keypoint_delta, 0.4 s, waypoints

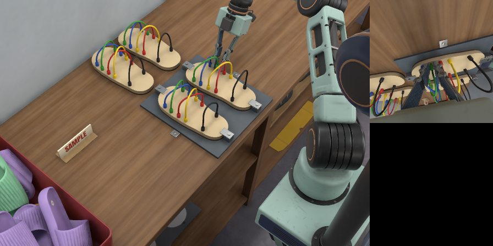R 119 1137 1096, -27 89 -37, 79 -2 -61, 16. Base. Camera 1191, 0 80 60, 100 0 0

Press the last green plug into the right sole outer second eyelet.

R497478497504506512511506506 B500500500
